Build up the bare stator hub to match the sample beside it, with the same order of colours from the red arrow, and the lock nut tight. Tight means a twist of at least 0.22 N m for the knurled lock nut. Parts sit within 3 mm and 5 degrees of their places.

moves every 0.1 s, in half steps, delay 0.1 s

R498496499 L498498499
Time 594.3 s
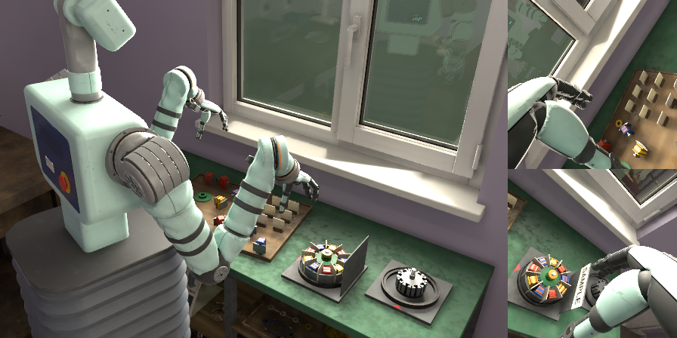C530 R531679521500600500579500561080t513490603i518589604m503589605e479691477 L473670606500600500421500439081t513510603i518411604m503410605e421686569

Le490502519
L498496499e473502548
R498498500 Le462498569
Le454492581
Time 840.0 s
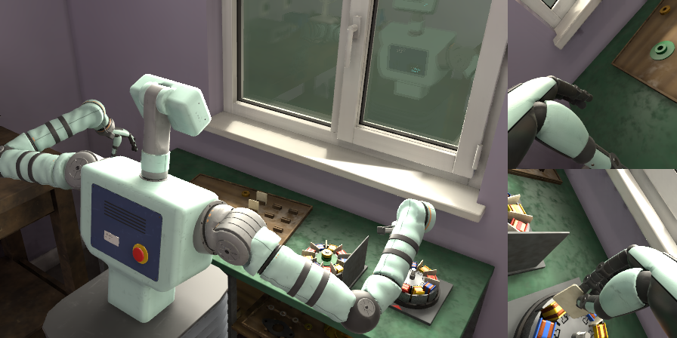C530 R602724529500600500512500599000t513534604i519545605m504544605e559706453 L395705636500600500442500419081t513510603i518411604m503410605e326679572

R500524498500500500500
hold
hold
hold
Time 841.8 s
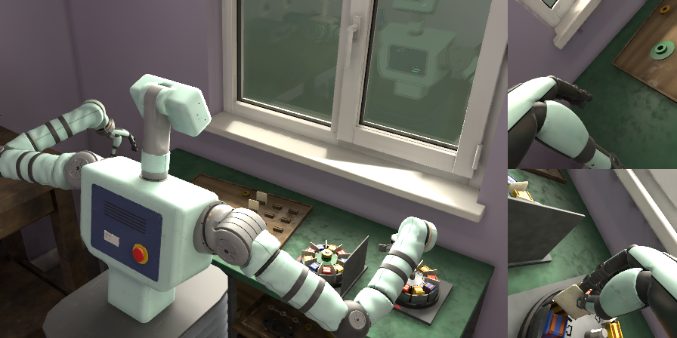C530 R602732529499600506509494599000t512534604i519545605m504544605e556712453 L395705636500600500442500419081t513510603i518411604m503410605e326679572

R498504499
R500504498
R500504498
R498502499
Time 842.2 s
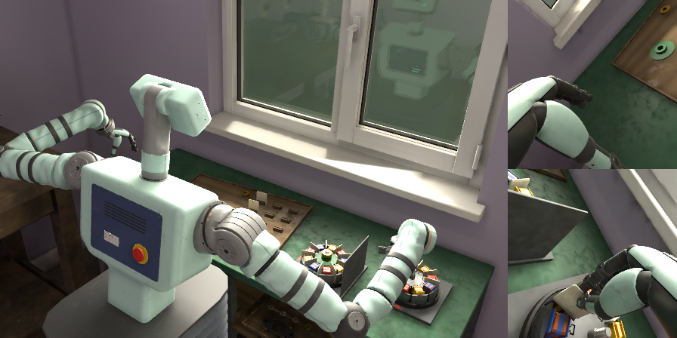C530 R602733529499600506509494599000t512534604i519545605m504544605e555713453 L395705636500600500442500419081t513510603i518411604m503410605e326679572

R498502499
R500504498
R500506498
R500506498
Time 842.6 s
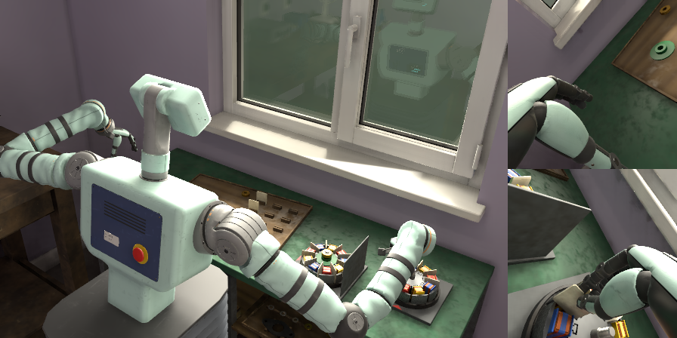C530 R602735529499600506509494599000t512534604i519545605m504544605e555714454 L395705636500600500442500419081t513510603i518411604m503410605e326679572

R500506498
R500506500
R500508500502500500500
R498508499
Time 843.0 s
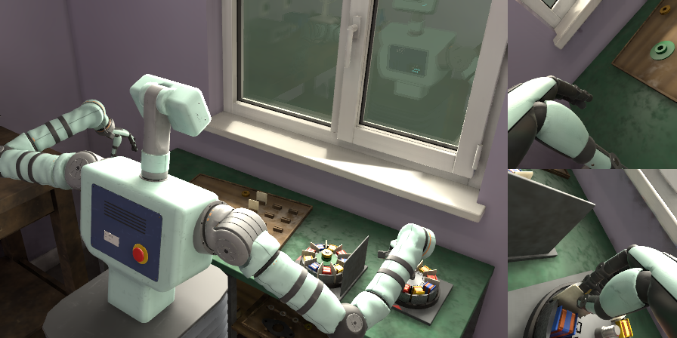C530 R602737529500600507509493599000t512534604i519545605m504544605e554715454 L395705636500600500442500419081t513510603i518411604m503410605e326679572

R498506499t499512495i499493497
R500506498
R500508498
R500508500
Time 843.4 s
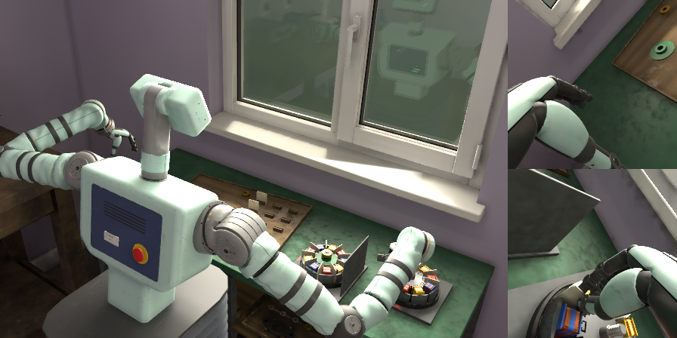C530 R602739529500600507509493599000t512533604i520544605m504544605e553716454 L395705636500600500442500419081t513510603i518411604m503410605e326679572

R500504500
hold
hold
Rt500511496i499496498m500495497
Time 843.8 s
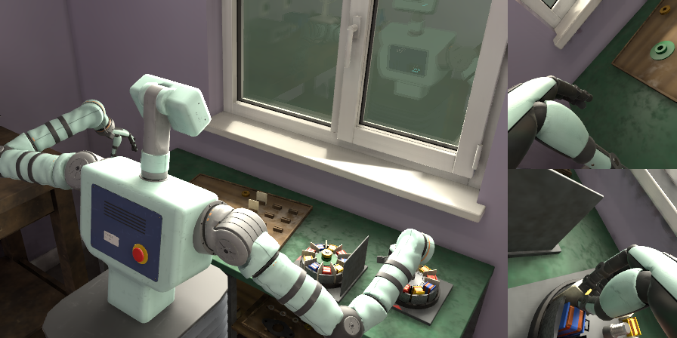C530 R602740529500600507509493599000t511533604i520544605m504544604e553717454 L395705636500600500442500419081t513510603i518411604m503410605e326679572

R500498498500498500500t500504498i500498499m500498499
Rt500499500i500501500m500501500
R500496500500500500500i500501500m500501500
R500496498t500498500i500502500m500502500
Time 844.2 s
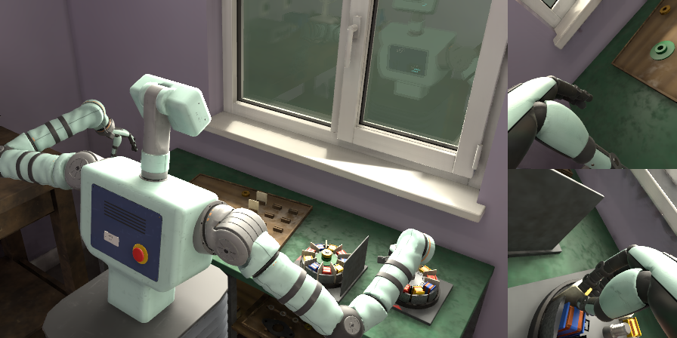C530 R602740529499600507509493599001t512531604i520545605m504545605e553716454 L395705636500600500442500419081t513510603i518411604m503410605e326679572

R499498496t500498500i500502500m500503500
R499498496t500497500i500503500m500503500
R499494496t499496500
R499478496t499495500
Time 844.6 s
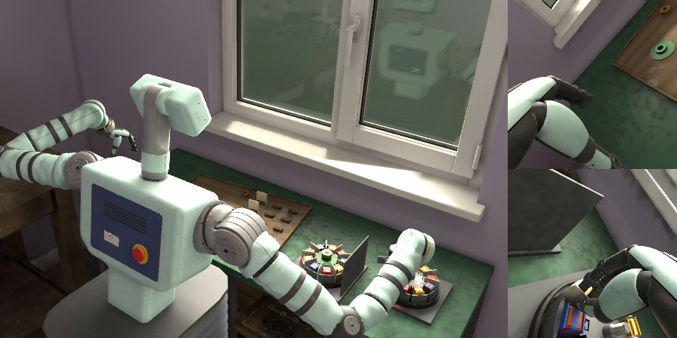C530 R602740529499600507509493599005t512530604i520548605m504548605e553716454 L395705636500600500442500419081t513510603i518411604m503410605e326679572

R499460496t500497500i500502500m500502500
R498448499t501500500i500502500m501502500e514478499
R495440503t501498500i500505500m501505500e516476500
R481438513500502500500t501497501m501505501e516472500
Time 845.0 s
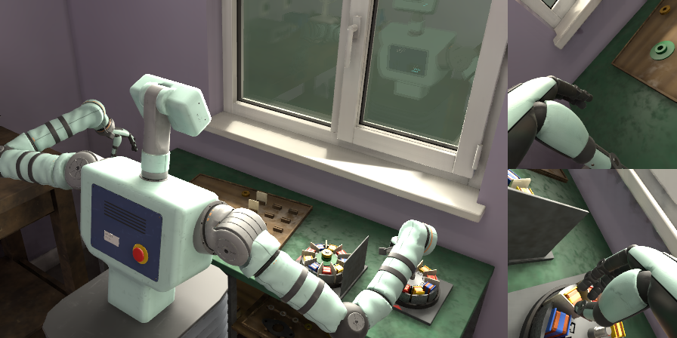C530 R602729529500600507509493599011t512527604i520551605m505550605e556711453 L395705636500600500442500419081t513510603i518411604m503410605e326679572

R465438525500504500500e516472498
R448436538500506500500i500502500e519470503
R432440550498508500500m500501500e521470511
R422460561499508502500e517480520
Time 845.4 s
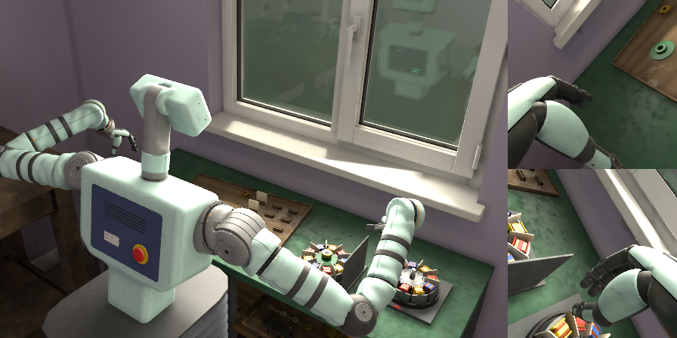C530 R591716537500600505513495599017t512524605i520554605m505554606e560705453 L395705636500600500442500419081t513510603i518411604m503410605e326679572

R417484564500508502500e513494528
R415502564500508500500e509504535
R417512564500510500500e507510544
R420526561500508502500e502522549
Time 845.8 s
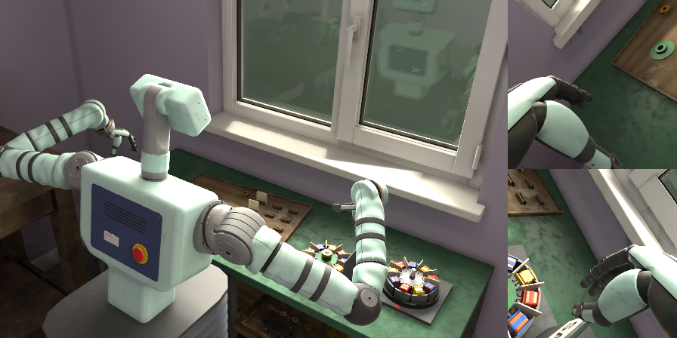C530 R573716552501600504521496598018t512524605i520555605m505554605e562704461 L395705636500600500442500419081t513510603i518411604m503410605e326679572

R424540558500508502500e495536553
R424540558500508500500e490538560
R420530561500508500500e488534569
R417516562500508500500e489526581
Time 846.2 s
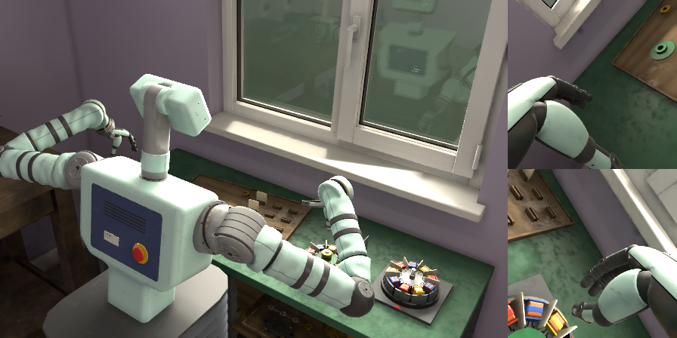C530 R557725565501600503527497596018t512524605i520555605m505554605e561711474 L395705636500600500442500419081t513510603i518411604m503410605e326679572

R417502562500508500500e489518589
R417496564500508502500e484512595
R417496564500510502500e477508598
R417498562500510500500e469506598
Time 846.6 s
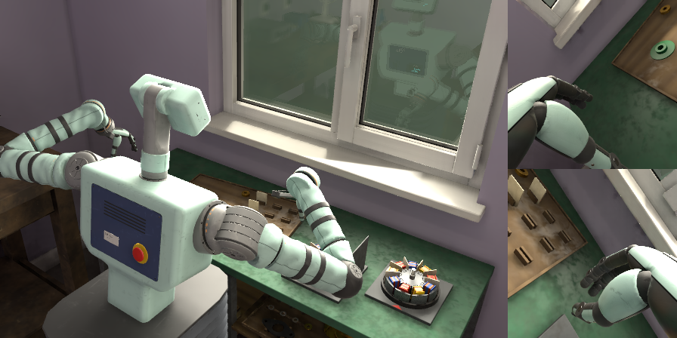C530 R538726580501600502534498594018t512524605i520555605m505554605e558714495 L395705637500600500442500419081t513510603i518411604m503410605e326679572

R417496562500508500500e463504598
R417496562498508500500e454502596
R417496562500510500500
R417496562500510502500
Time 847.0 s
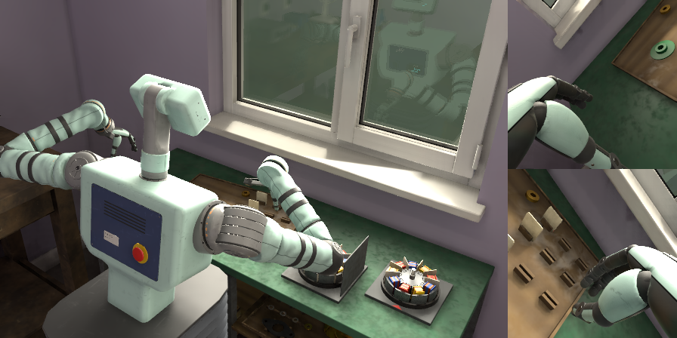C530 R520726594501600501540499591018t512524605i520555605m505554605e548714516 L395706637500600500442500419081t513510603i518411604m503410605e326679572

R418498562500508502500
R427502555500508500500
R437506547500506500500
R451514535500504502500
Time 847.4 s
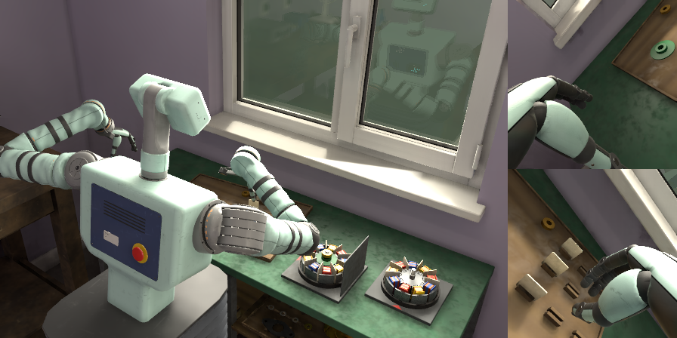C530 R503727607501600499546500589018t512524605i520555605m505554605e535712532 L395706637500600500442500419081t513510603i518411604m503410605e326679572

R465518525502504501500
R481526513
R491528504
R498516500
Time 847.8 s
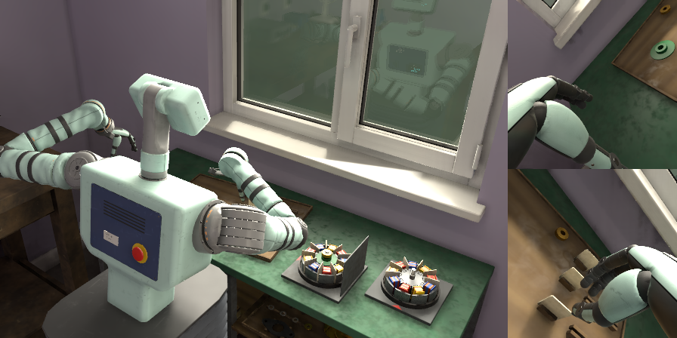C530 R498732611501600500548500588018t512524605i520555605m505554605e530713534 L395706637500600500442500419081t513510603i518411604m503410605e326679572

R500504498
hold
hold
hold
hold
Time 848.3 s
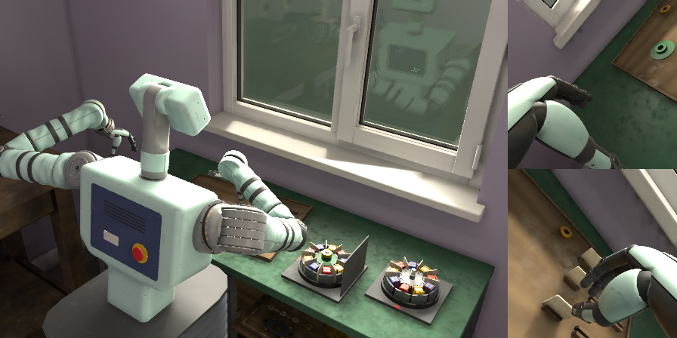C530 R498733611500600500547499588018t512524605i520555605m505554605e530713534 L395706637500600500442500419081t513510603i518411604m503410605e326679572

R503496497
R503496495
hold
hold
hold
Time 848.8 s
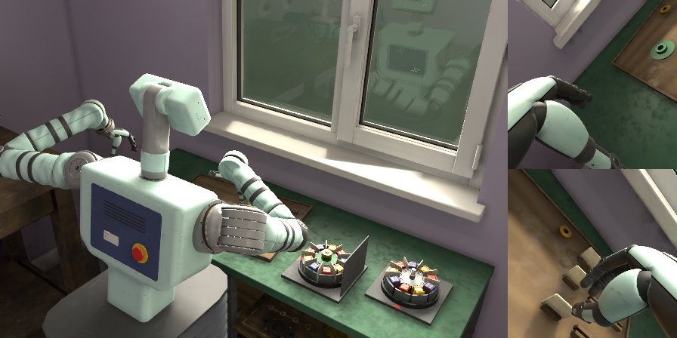C530 R498733611500600500547499588018t512524605i520555605m505554605e530713534 L395706637500600500442500419081t513510603i518411604m503410605e326679572

R500516498
R499536496498498500500
R499536496
R500528498t500503500i500499501m500497500
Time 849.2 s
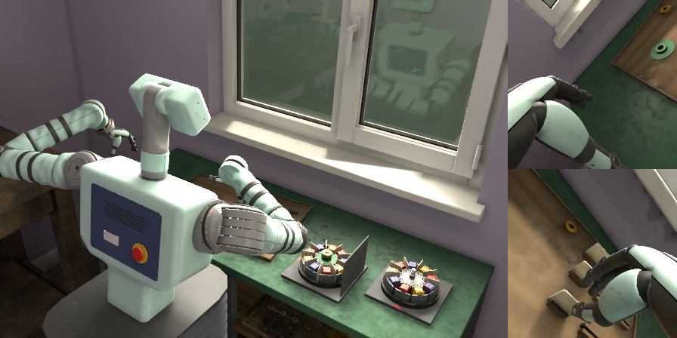C530 R498739611500600499547500588018t512524605i520555605m505554605e530715532 L395706637500600500442500419081t513510603i518411604m503410605e326679572

R500522498t500504499i499500500m500499499
R501514498t501508498i500498499m500497499
Rt500505500i500495500m500496500
R499498496502498500500i500497501
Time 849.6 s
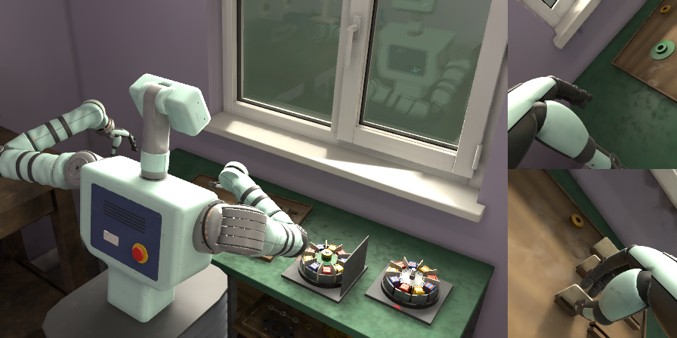C530 R498743611500600499547501588009t513530604i520553605m505551605e530716531 L395706637500600500442500419081t513510603i518411604m503410605e326679572

Rt500502501i500497501m500496501
R500496498500500502500t500504500i500494500m500495500
Rt500505500i500493500m500495500
Rt500505500i500493500m500494500
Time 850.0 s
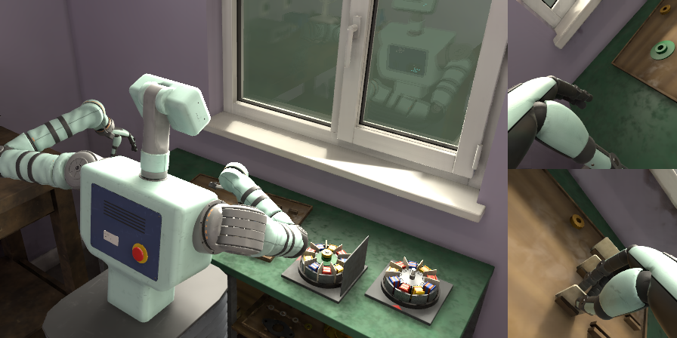C530 R498743611500600500546500589001t513533605i520547606m505546606e530716531 L395706637500600500442500419081t513510603i518411604m503410605e326679572

Rt500503499i500498499m500498499
Rt501509496i499496497m500497497
R501496498t502515494i498495497m500495496
R501482498t502515493i498494497m499494496
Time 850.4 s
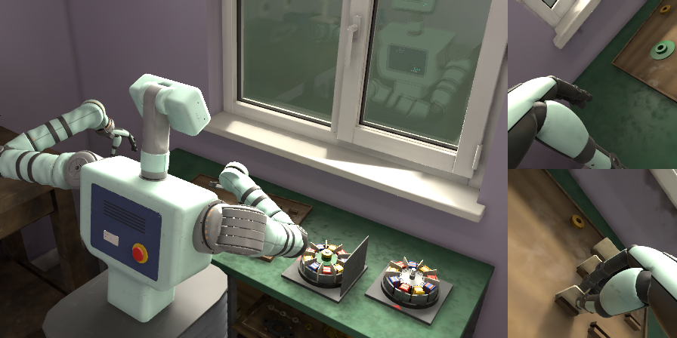C530 R498743611500600500546500589000t513534604i520546605m506546605e530716531 L395706637500600500442500419081t513510603i518411604m503410605e326679572

R501464496i498493497m499493496e503486512
R499444496t501513494e502478518
R503428495500500498500m500493497
R515422486500496498500
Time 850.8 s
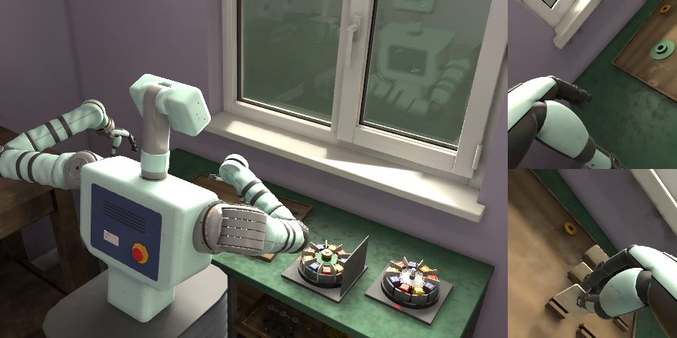C530 R498732611500600500546500589000t513535604i519546605m505545604e531713534 L395706637500600500442500419081t513510603i518411604m503410605e326679572

R528426472500492500500
R549444457500488500500
R566464442500482500500
R576482434498478500500
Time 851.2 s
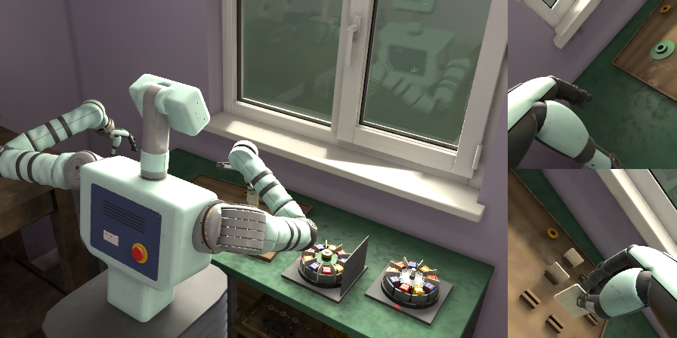C530 R508720602500600501537500593000t513535604i519546605m506545605e540711528 L395706637500600500442500419081t513510603i518411604m503410605e326679572

R581492428498478500500
R583498428500478500500
R583498428500476500500
R583498426498476499500e542506405
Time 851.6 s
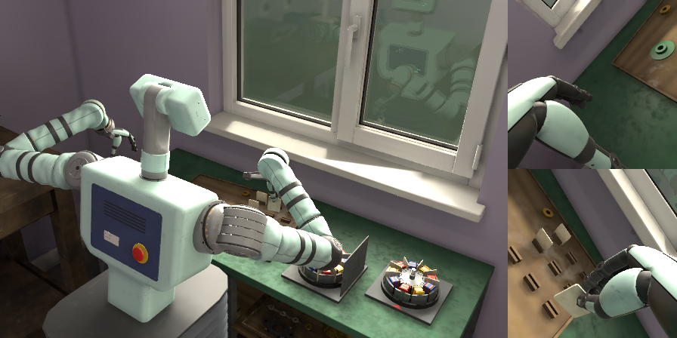C530 R525720587500600501521499598000t513535604i519546605m506545605e553713509 L395706637500600500442500419081t513510603i518411604m503410605e326679572

R584500425498476499500e532506403
R585500427498476500500e525502403
R583498428498476500500e520498408
R583498428500478500500e516494414
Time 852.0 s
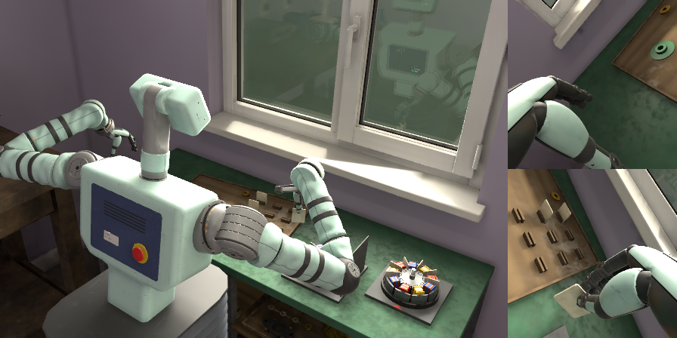C530 R543719572500600500502500600000t513535604i519546605m506545605e559714488 L395706636500600500442500419081t513510603i518411604m503410605e326679572

R583494428500478500500e511490421
R580474431498478499500e515476436
R574454434498480499500e518462450
R573446437498480500500e520456458
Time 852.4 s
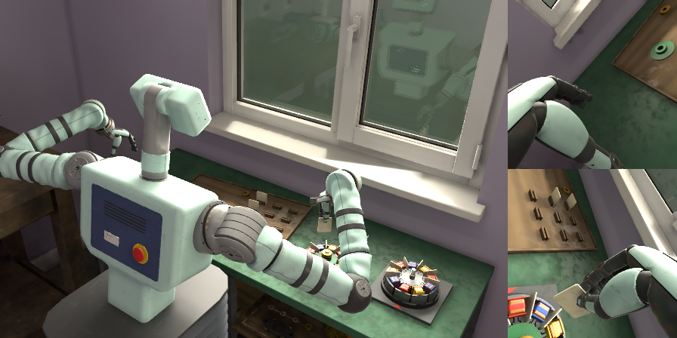C530 R561714557500600500486500599000t513535604i519546605m506545605e562709472 L395705636500600500442500419081t513510603i518411604m503410605e326679572

R573450437498480500500e517456463
R576464434500478500500e512466464
R580480431500478500500e506474468
R583492428498478499500e504476474
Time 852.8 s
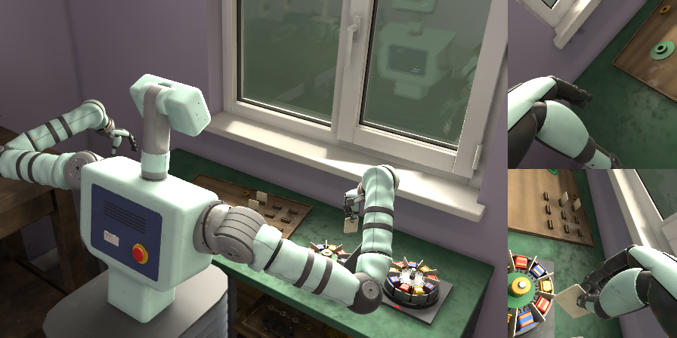C530 R577707543500600501470499595000t513535604i519546605m506545605e564702464 L395705636500600500442500419081t513510603i518411604m503410605e326679572

R583498428498476499500e503476481
R579514429498476499500e503484487
R574532434498480499500e501494496
R565548445498482499500e499504502
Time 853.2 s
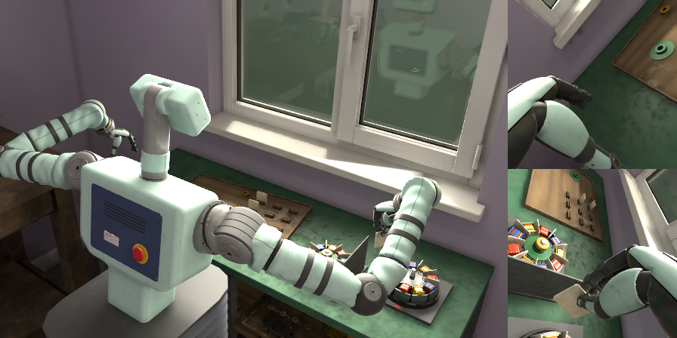C530 R595710528500600501454499589000t513535604i519546605m506545605e565699461 L395705636500600500442500419081t513510603i518411604m503410605e326679572

R552558454498486499500e498512507
R536562464498490499500e496520509
R525558475498492499500e493524514
R513550486t502513495i499494498m499492496
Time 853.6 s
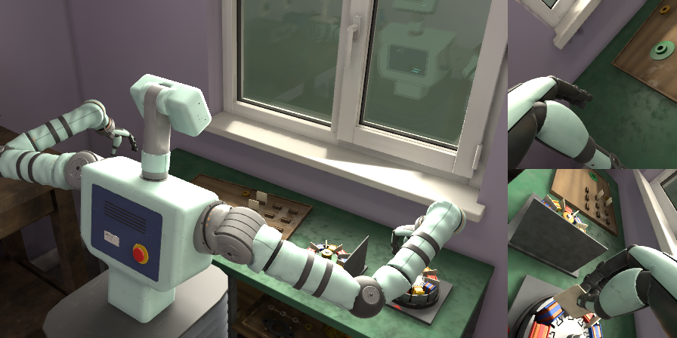C530 R604723520500600501446499584000t513535604i519546605m506545605e564703462 L395705636500600500442500419081t513510603i518411604m503410605e326679572

R503540495
R498522499
R498506499
hold
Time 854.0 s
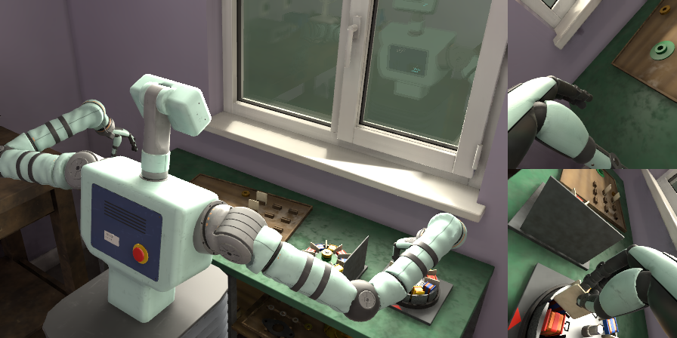C530 R605729520500600500445500584000t513535604i520546605m506545605e562706463 L395705636500600500442500419081t513510603i518411604m503410605e326679572

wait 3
R498496500
hold
hold
R498498499
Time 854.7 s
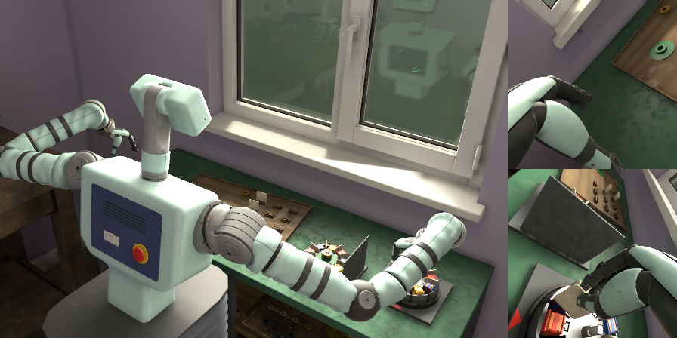C530 R604729520500600500446500584000t513535604i520546605m506545605e562706463 L395705636500600500442500419081t513510603i518411604m503410605e326679572

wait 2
R500498498505496503500
R499500496515490509500
R499502494515490509500
R499504496507496504500
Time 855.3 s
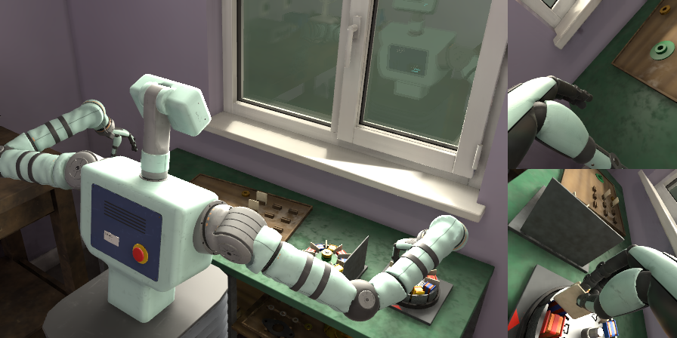C530 R604730520496600506442493581000t513535604i520546605m506545605e562706464 L395705636500600500442500419081t513510603i518411604m503410605e326679572

R500504498
R500504498
R498504499
R498506499
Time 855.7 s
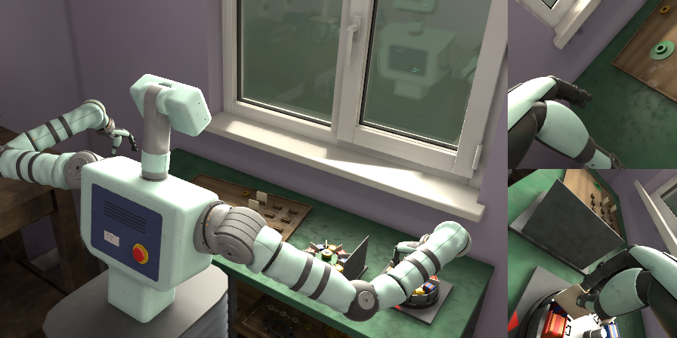C530 R604731519495600508441491580000t513535604i520546605m506545605e562707464 L395705636500600500442500419081t513510603i518411604m503410605e326679572

R500506498
R500504498
R498502500t500513495i499494498
R498502500
